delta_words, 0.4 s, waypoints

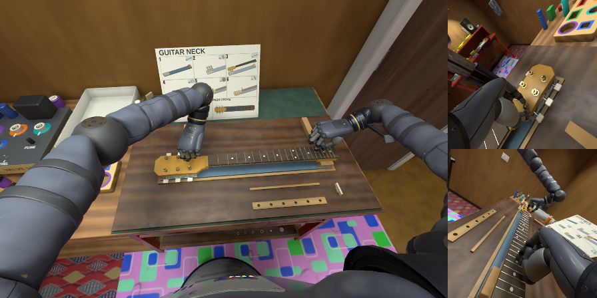R 326 562 403, -32 94 -12, -94 -33 -6, 0, tips 21 44 80, 19 40 121, 6 43 75, -10 40 66, -22 39 60. L -121 571 386, 0 100 0, 38 0 93, 7, tips 16 -31 124, 16 -62 125, 7 -45 62, -10 -43 56, -22 -42 51. Base. Head -9 54. Camera 1493, 0 81 59, 100 0 0

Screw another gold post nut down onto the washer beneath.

R down 4 tipaway 0 open 1t500500500i500499500m500500500r500500500l499500500 L down 1 away 1 ccw 42 open 1t500500500i500499500m500501507r500502506l501502505 B500500500
